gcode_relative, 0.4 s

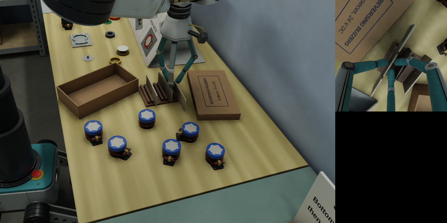R 551 -117 45, 0 0 -100, -99 -17 0, 15, tips 0 -14 200, 12 7 200, -12 7 200. Base. Camera 370 -902 624, 16 74 -66, 98 -16 6

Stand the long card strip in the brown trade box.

G91 G1 X0.0 Y0.0 Z0.0 A0.0 B0.0 C0.0 S3.3
M100 (thumb) 0.0 6.6 0.5
M100 (index) -5.1 -2.9 -0.1
M100 (middle) 5.1 -2.9 -0.1
